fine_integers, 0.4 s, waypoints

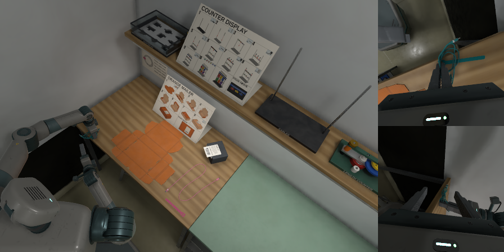R 617 108 846, 85 42 -33, 29 16 94, 89. L 740 71 833, 1 0 -100, 82 57 1, 4. Base. Camera -154 -392 2308, 57 -10 -82, -1 -99 11
61691,10829,84612,11251,18426,12889,8948,73990,7080,83343,14564,27734,81,371,0,0,0

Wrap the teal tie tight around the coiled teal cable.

64476,9398,83612,11207,18472,12865,8949,72201,8100,82943,16902,26535,-13,515,-3,4,1
